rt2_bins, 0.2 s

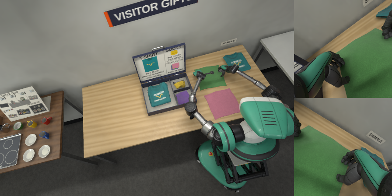R 706 -114 822, 1 13 -99, 99 -11 0, 42, tips 15 18 124, 21 76 125, 4 75 125, -13 76 121, -27 78 109. L 721 89 826, -1 -13 -99, -100 10 -1, 42, tips 15 -18 124, 21 -76 126, 4 -76 125, -13 -76 121, -27 -78 109. Base. Camera -147 583 2270, 48 4 -87, -21 -96 -16

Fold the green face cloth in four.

0 128 128 123 128 128 128 143 128 128 128 128 128 128 128 128 128 128 128 128 128 128 128 128 128 122 128 128 128 142 128 128 128 128 128 128 128 128 128 128 128 128 128 128 128 128 128 128
